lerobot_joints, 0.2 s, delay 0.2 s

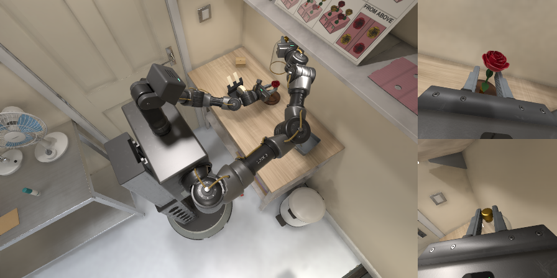R joints 86 -1 -67 53 -27 -1 -107, 761 169 444, 52 84 -18, 85 -53 0, 23. L joints 37 15 -55 76 33 -38 32, 755 169 107, 97 4 -24, 4 -100 -1, 34. Torso joints 805. Base. Camera 51 -429 1139, 16 44 -88, 85 -52 -10
{"right_j1.pos": 86.4, "right_j2.pos": -0.7, "right_j3.pos": -66.7, "right_j4.pos": 53.5, "right_j5.pos": -27.3, "right_j6.pos": -0.6, "right_j7.pos": -106.8, "right_grip.pos": 21, "left_j1.pos": 36.5, "left_j2.pos": 15.0, "left_j3.pos": -55.2, "left_j4.pos": 76.2, "left_j5.pos": 33.3, "left_j6.pos": -37.8, "left_j7.pos": 31.8, "left_grip.pos": 31, "t1.pos": 804.9, "forward.pos": 0.0, "left.pos": 0.0, "turn_left.pos": 0.0}

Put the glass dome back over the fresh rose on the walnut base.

{"right_j1.pos": 86.3, "right_j2.pos": -0.6, "right_j3.pos": -66.7, "right_j4.pos": 53.9, "right_j5.pos": -27.2, "right_j6.pos": -0.8, "right_j7.pos": -106.8, "right_grip.pos": 1, "left_j1.pos": 34.7, "left_j2.pos": 16.6, "left_j3.pos": -56.0, "left_j4.pos": 82.3, "left_j5.pos": 36.8, "left_j6.pos": -40.7, "left_j7.pos": 28.6, "left_grip.pos": 31, "t1.pos": 805.0, "forward.pos": 0.0, "left.pos": 0.0, "turn_left.pos": 0.0}
